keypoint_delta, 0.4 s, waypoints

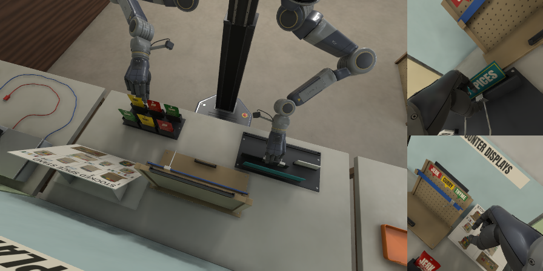R -215 577 441, -3 91 -42, -6 -42 -91, 5, tips 15 32 125, 16 61 125, 6 44 75, -10 40 66, -21 39 60. L 288 814 291, 2 98 -22, 24 20 95, 13, tips 15 -27 124, 15 -66 125, 7 -43 74, -10 -41 66, -21 -39 59. Base. Camera 874, 0 90 44, 100 0 0

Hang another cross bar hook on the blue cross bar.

R500500500500498496500502504t500500500i500500500m500500500r500500500l500500500 L500513500497497489502501512t500492500i501510500m500500500l501500499 B500501500
